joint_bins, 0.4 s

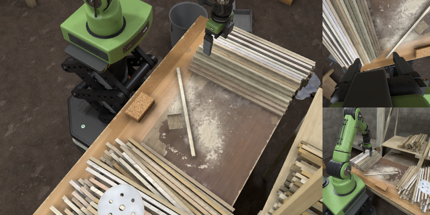R joints -15 35 5 101 4 45 22, 420 127 206, 0 0 -100, -11 -99 0, 94. Torso joints 146. Camera 722 -692 1150, -29 44 -85, 84 55 0

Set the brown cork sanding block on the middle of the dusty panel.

154 117 124 175 123 92 162 255 128
